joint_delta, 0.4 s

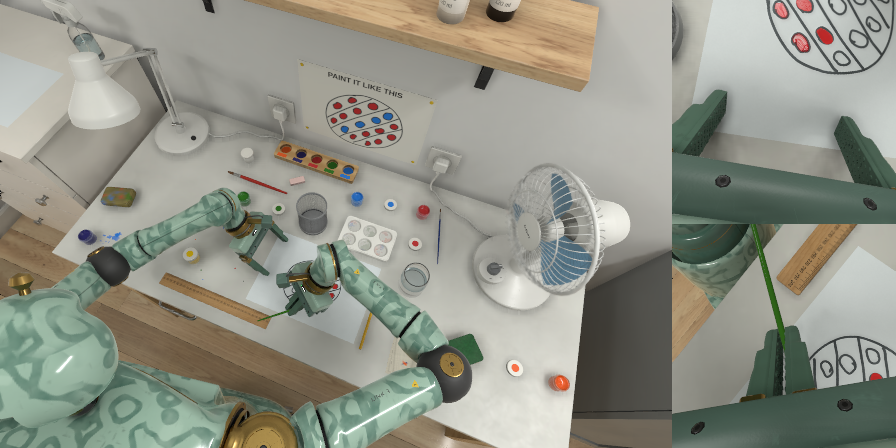R joints 92 60 -88 118 -95 90 -105, 397 -180 806, -36 41 -84, 75 66 0, 5. L joints 70 5 -56 78 100 -99 -14, 536 -87 766, -11 -54 -84, -98 20 0, 96. Torso joints 179. Base. Camera 192 -323 1700, 45 9 -89, 22 -98 1

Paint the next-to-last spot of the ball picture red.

R502506500492502507484496 L498499498495495500497500 B500500500
